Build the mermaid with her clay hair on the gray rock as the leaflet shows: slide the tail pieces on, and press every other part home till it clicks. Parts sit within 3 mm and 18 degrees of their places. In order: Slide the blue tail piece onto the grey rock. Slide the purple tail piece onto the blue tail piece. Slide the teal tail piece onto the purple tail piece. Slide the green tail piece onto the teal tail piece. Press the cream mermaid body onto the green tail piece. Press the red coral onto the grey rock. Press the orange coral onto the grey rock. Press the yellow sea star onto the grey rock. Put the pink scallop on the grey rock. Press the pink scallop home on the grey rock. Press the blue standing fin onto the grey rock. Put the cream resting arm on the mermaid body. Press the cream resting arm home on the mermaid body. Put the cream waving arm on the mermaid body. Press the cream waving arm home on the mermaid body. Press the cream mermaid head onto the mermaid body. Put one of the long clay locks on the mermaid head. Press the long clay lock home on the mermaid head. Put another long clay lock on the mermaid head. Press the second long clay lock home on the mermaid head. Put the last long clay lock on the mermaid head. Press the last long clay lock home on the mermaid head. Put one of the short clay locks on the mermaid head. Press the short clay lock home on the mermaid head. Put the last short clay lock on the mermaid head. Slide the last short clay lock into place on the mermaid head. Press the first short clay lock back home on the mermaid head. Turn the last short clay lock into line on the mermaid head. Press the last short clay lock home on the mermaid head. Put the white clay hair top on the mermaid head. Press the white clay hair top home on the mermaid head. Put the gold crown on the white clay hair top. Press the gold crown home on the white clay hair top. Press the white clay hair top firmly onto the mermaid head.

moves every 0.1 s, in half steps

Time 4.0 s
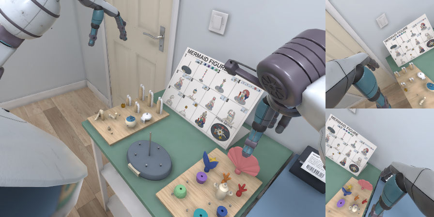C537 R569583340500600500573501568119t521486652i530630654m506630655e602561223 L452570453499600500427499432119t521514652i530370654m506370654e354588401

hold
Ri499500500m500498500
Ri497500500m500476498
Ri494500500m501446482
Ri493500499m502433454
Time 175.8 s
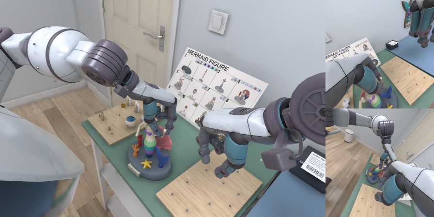C537 R535584318500600500447500585007t521539653i524578655m509554593e598549196 L509603360517597484412507452000t522452653i524430655m509444578e376571411

L500508500
L500510500
L500508500
L500504500
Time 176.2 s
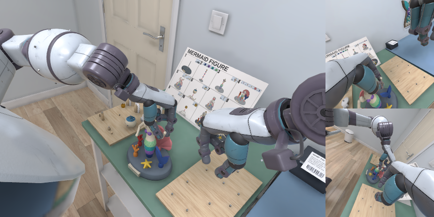C537 R535584318500600500447500585007t521539653i524578655m509554593e598549196 L510605360517597484413507452000t522452653i524430655m509444578e376572411

hold
hold
Lt502494499i501507498
L500498500t500498499i500502499
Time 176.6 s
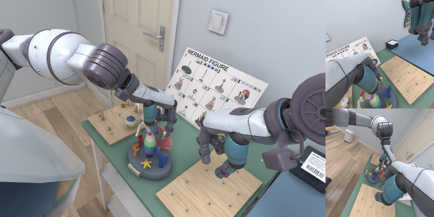C537 R535584318500600500447500585007t521539653i524578655m509554593e598549196 L510605360517597484413507452000t522453653i524430655m509444578e376572411

L500496500t500500499i500499500
Lt500500499
L500498500t501501500i500499500
L500496500i500499500
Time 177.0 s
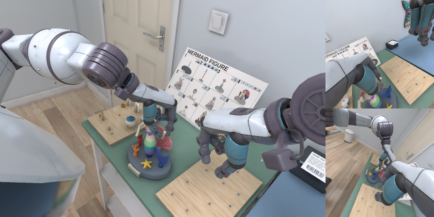C537 R535584318500600500447500585007t521539653i524578655m509554593e598549196 L510604360517597484413507452000t522454652i524428655m509444578e376572411

L500488500t501503501i500497500
L498480501501500502500t500506500i499495500m500502503
L494474507498500512500m500500505e512476503
L494474516496502526500t499504500m500501510
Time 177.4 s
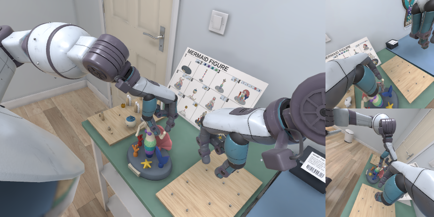C537 R535584318500600500447500585007t521539653i524578655m509554593e598549196 L508600361512598483412503452005t522460653i524423655m509445582e377569411

L497486523491504541500
L501504528491506554500t500501501m500499505
L507518527490506559500m500500503
L514524522490506559500m500500503e611474515
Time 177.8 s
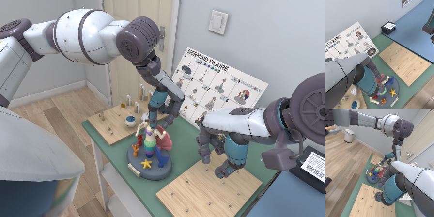C537 R535584318500600499447501585007t521539653i524578655m509554593e598549196 L507601366476594477416468456007t522461654i523423655m509445590e392564414

L514526518492506551500e598478510
L514524513495504539500m500500502
L508520509496502526500m500500502
L507510506498502516500
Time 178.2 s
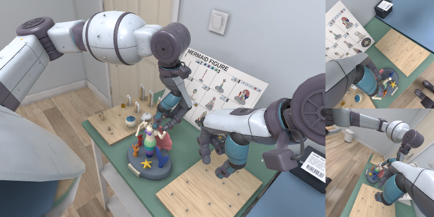C537 R535584318500600500447500585007t521539653i524578655m509554593e598549196 L509605369453584473426446460007t522461654i523423655m509446592e408561415

L502506506
hold
L500502500
hold
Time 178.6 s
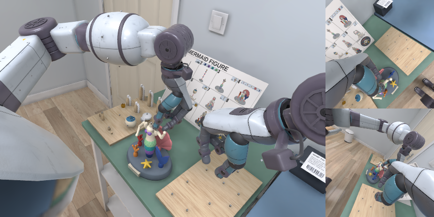C537 R535584318500600500447500585007t521539653i524578655m509554593e598549196 L509606369451583474427444460007t522461654i523423655m509445593e410561415

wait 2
L501502502
L501506502
L501510502
L501510502
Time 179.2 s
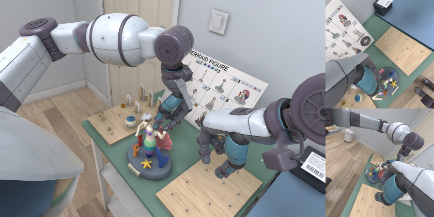C537 R535584318500600500447500585007t521539653i524578655m509554593e598549196 L509607369451583474427445460007t522461654i523423655m509445593e410562415

L501510502
L500510500
L500510500t499500499
L500512500
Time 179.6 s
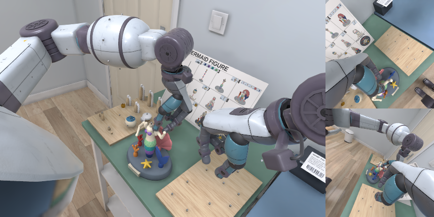C537 R535584318500600500447500585007t521539653i524578655m509554593e598549196 L509608370451583474427444460008t521463654i523423655m509445593e410563416

L498516501
L497518499
L497522499t500496500
L496524500t500495500
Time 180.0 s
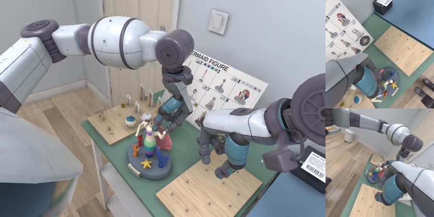C537 R535584318500600500447500585007t521539653i524578655m509554593e598549196 L510609369451583474427444460011t520466653i523423655m509445593e411563416

L496528500t501493500
L494532501
L499500503500500500500t502490499
Lt502488499
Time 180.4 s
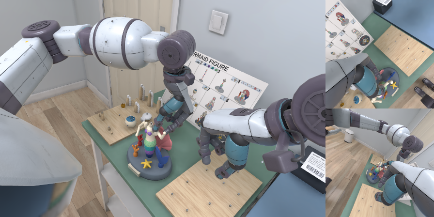C537 R535584318500600500447500585007t521539653i524578655m509554593e598549196 L510609370449582473428443461012t520466654i523423655m509445593e412563416

Lt502489498
hold
hold
hold
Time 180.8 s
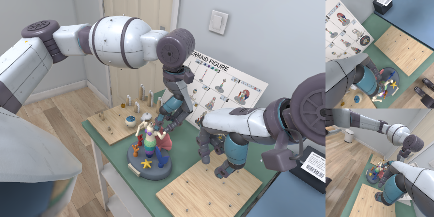C537 R535584318500600500447500585007t521539653i524578655m509554593e598549196 L510608370450583473427444461007t522461653i523423655m509445593e411563416

L498498501t501496499i500497500
L498488501t500501499i499494500
L498484501t500506499i499490500
L499482503t500514500i499489500
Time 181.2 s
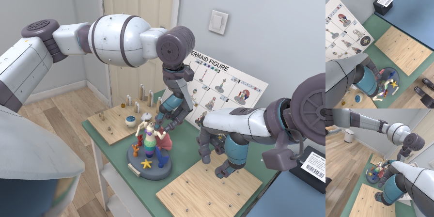C537 R535584318500600500447500585007t521539653i524578655m509554593e598549196 L510606370450583474427444461010t522461652i523417655m509445593e411563416

L494472511t500516501i499489500
L485460526501504497500t500516501i499489500
L467464545503512492500t499513501i499490500e444488496
L450478561507520486500t500508500
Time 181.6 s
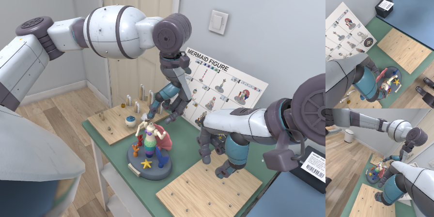C537 R535584318500600500447500585007t521539653i524578655m509554593e598549196 L507600375452584476424446463035t522480653i522403655m509445593e406561415

L441498569510528478500
L439518570510536474500
L441536569509540470500
L443548566505542467500
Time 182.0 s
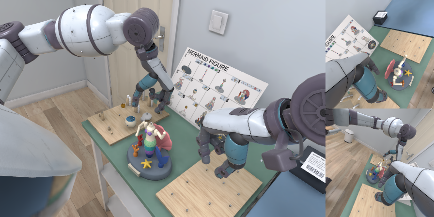C537 R535584318500600500447500585007t521539653i524578655m509554593e598549196 L495603390464593493409463480041t522484653i521400655m509445593e382567412

L447558560503542466500
L450564556503542466500
L454572555498542466500
L459578552497540468500
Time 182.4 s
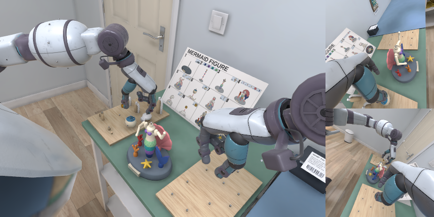C537 R535584318500600500447500585007t521539653i524578655m509554593e598549196 L485616403486599502401486510041t522484653i521400655m509445593e356576403

L464580548495532474500
L470576541495526478500
L477564532496518485500
L484550524
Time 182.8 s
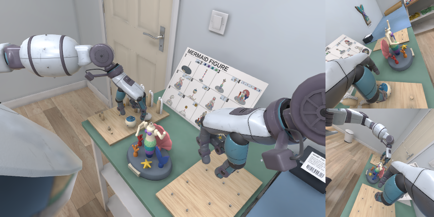C537 R535584318500600500447500585007t521539653i524578655m509554593e598549196 L480631411502600499404503529041t522484653i521400655m509445593e345579396

L491534515499502498500
L495520509
L497508503
L498504501500500500500
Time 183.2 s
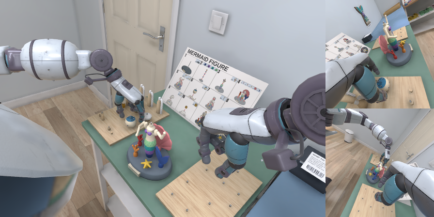C537 R535584318500600500447500585007t521539653i524578655m509554593e598549196 L478636413503600499405504530041t522484653i521400655m509445593e345579396

hold
hold
hold
L501506502
L501514502
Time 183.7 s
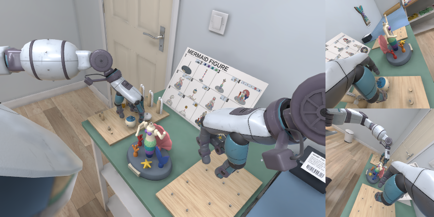C537 R535584318500600500447500585007t521539653i524578655m509554593e598549196 L478637413503600499405504530041t522484653i521400655m509445593e345579396

L500518500
L500516500
L500510500
hold
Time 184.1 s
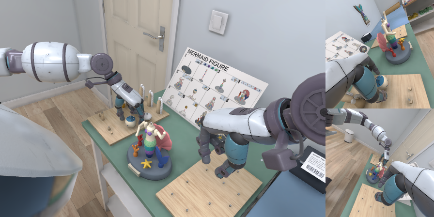C537 R535584318500600500447500585007t521539653i524578655m509554593e598549196 L478640414503600499405504530041t522484653i521400655m509445593e345580396

hold
hold
Lt500494500i500504500
Lt500492500i500505500
Li500505500
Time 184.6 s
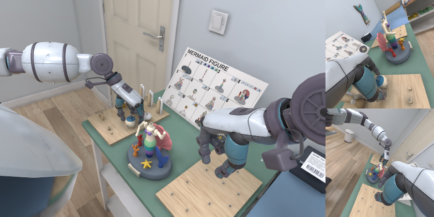C537 R535584318500600500447500585007t521539653i524578655m509554593e598549196 L478640413503600499405504530033t522478653i521404655m509445593e345580396

Lt500496500i501505500
Lt500497500i501506500
Lt500497500i501506500
Lt500501500i500506500
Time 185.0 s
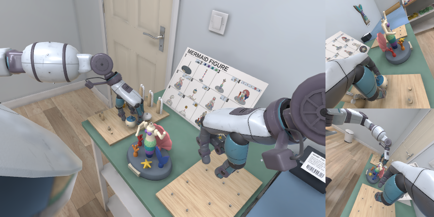C537 R535584318500600500447500585007t521539653i524578655m509554593e598549196 L478640413503600499405504530027t521475653i522410655m509445593e345580396

Lt500502500i500506500
Lt500494499i500506499
Lt501479496i502517496m500500497
Lt503466491i505528491m500501496
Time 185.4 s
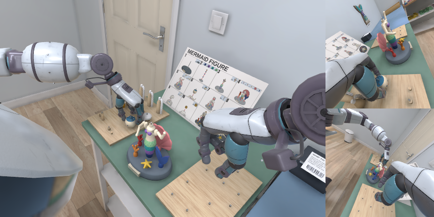C537 R535584318500600500447500585007t521539653i524578655m509554593e598549196 L478640413503600499405504530025t521475653i522414655m509445591e345580396

Lt503464490i505532489
L500492500t504463489i506534488m500500496
L500480500m500500496
L506466493m500500496
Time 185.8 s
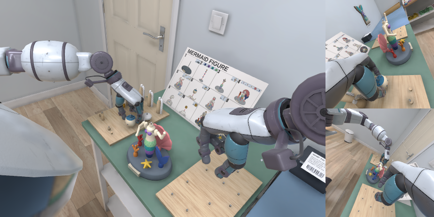C537 R535584318500600500447500585007t521539653i524578655m509554593e598549196 L478637413504600499405504530023t521473653i523414655m509446586e345580396

L514452481m500500496
L524438470
L529424461500498500500m500500496
L531416456e520486515
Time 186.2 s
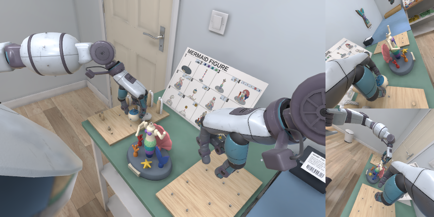C537 R535584318500600500447500585007t521539653i524578655m509554593e598549196 L483624407504600499404504529023t521473653i523414655m509446582e347579397

L531410452500496500500m500500497e522482516
L534412446500496500500
L536416443500494500500m500499498
L538420438500494500500
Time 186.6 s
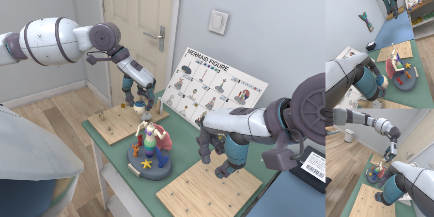C537 R535584318500600500447500585007t521539653i524578655m509554593e598549196 L490606396504600500403504526023t521473653i523414655m509445579e353575401

L539426433
L538436427500496500500e548478525
L536450421498496501500e550472524
L531466426500496500500
